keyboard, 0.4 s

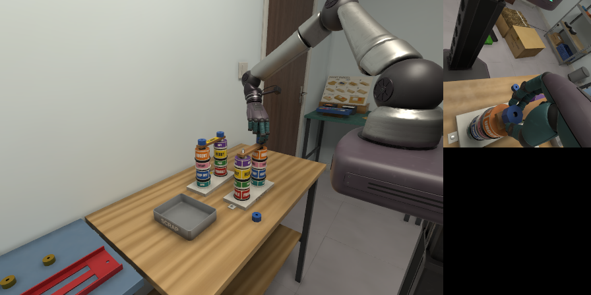R 147 271 819, 1 100 0, 13 0 -99, 22, tips 14 27 124, 24 64 125, 7 64 125, -9 40 60, -21 40 54. Base. Camera 1283, 0 35 94, 100 0 0

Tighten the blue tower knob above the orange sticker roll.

> s1 e46 x15 ring -1 1 -2 little -1 1 -2
